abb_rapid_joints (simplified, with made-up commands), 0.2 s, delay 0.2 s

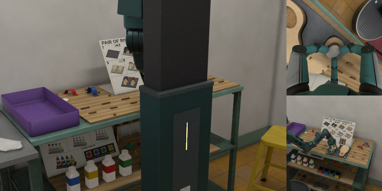R joints 50 35 98 -20 -97 -157, 374 -406 55, 0 0 -100, -15 99 0, 31, tips 0 -24 136, 20 12 137, -21 12 136. Torso joints 540. Base. Camera -1035 764 636, 78 -54 -32, -57 -82 -1
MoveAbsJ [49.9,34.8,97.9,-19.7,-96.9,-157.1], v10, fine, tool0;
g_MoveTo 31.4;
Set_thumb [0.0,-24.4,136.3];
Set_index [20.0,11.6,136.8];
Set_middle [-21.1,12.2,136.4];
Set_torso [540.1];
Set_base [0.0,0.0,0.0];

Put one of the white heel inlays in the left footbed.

MoveAbsJ [47.8,36.0,93.4,-24.1,-96.6,-158.7], v100, fine, tool0;
g_MoveTo 16.7;
Set_thumb [0.0,-18.4,132.6];
Set_index [15.1,7.6,134.1];
Set_middle [-15.2,6.2,132.4];
